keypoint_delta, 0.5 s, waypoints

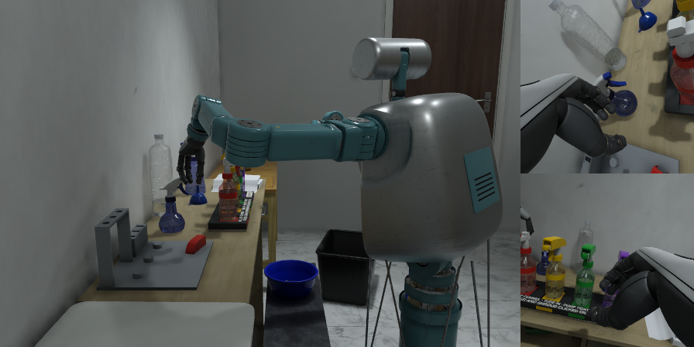R 96 275 1654, -42 77 -48, -91 -35 24, 32, tips 15 24 124, 21 70 125, 4 71 125. L -200 294 1299, 4 99 -14, 70 -13 -70, 36, tips 15 -21 124, 24 -72 126, 6 -72 126. Base. Camera 1225, 0 21 98, 100 2 0

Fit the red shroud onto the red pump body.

R500500500t500500500i500500500m500500500 L500602384536501543501502502t500500500i500500500m500499500
